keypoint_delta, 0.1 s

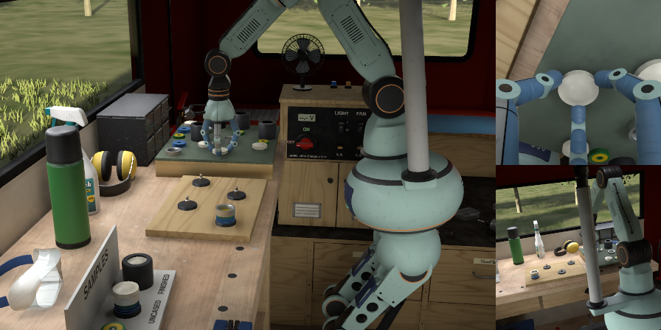R -81 531 1666, 0 100 1, 7 -1 100, 40, tips 0 -28 146, 24 14 146, -25 14 146. Base. Camera 609, 0 33 94, 100 0 0

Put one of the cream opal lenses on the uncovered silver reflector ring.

R500488499501500514499500486t500508498i490494497m510494496 B500500500
